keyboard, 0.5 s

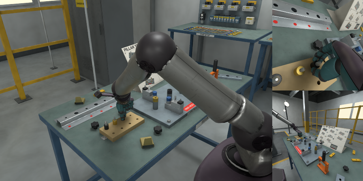R -86 570 866, 0 100 0, 0 0 100, 14, tips 15 31 124, 24 60 125, 6 59 125, -9 40 58, -21 40 52. Base. Camera 591, -2 45 89, 100 4 0

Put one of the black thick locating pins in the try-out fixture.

> d13 r49 w10 x13 ring -1 2 -1 little -1 2 0
